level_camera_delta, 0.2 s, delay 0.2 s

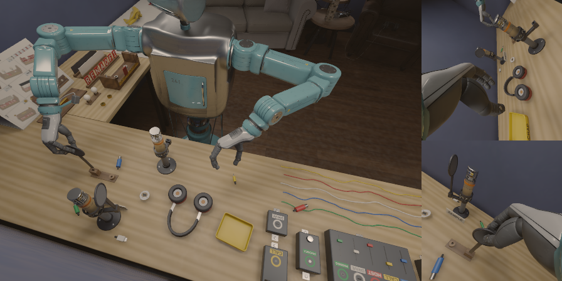R -511 613 416, 20 98 -6, -25 -1 -97, 2, tips 15 36 124, 21 52 126, 4 54 125. L 55 591 344, -8 92 -39, 97 16 20, 52, tips 15 -13 124, 21 -81 125, 4 -80 125. Base. Camera 823, 0 80 60, 100 0 0

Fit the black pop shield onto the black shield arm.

R500490500500500500498t501509498i499493497m500498499 L500500500500500500501t500500500i500500500m500500500 B500500500
